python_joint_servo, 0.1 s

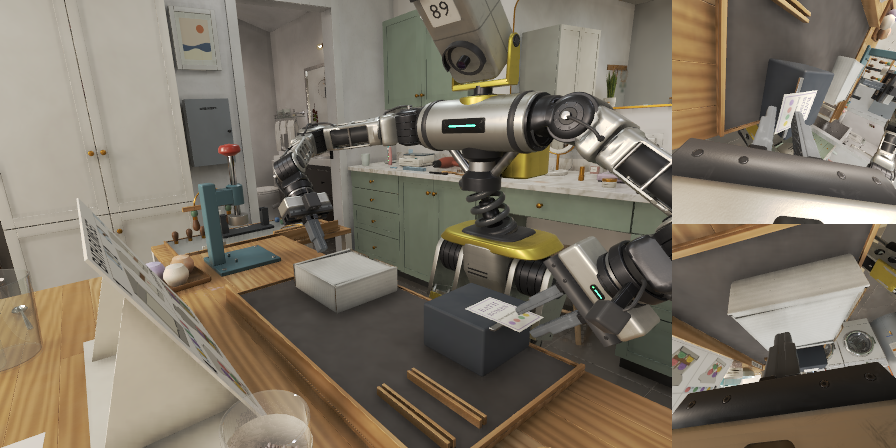R joints 83 55 -95 105 111 -52 -52, 437 -118 100, 3 62 -79, -100 0 -3, 0. L joints 12 56 2 89 104 -100 -171, 390 343 94, 1 -74 -67, 1 -67 74, 22. Torso joints 445. Base. Camera 862 592 363, -53 -81 -25, -82 56 -6
right.servo_j([1.451, 0.953, -1.664, 1.827, 1.942, -0.906, -0.903])
right.gripper.move(0.000)
left.servo_j([0.218, 0.973, 0.033, 1.546, 1.811, -1.745, -2.985])
left.gripper.move(0.022)
torso.move(0.445)
base.move(0.000, 0.000, 0.000)

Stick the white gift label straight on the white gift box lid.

right.servo_j([1.451, 0.954, -1.664, 1.827, 1.942, -0.906, -0.903])
left.servo_j([0.214, 0.963, 0.026, 1.585, 1.804, -1.728, -2.952])
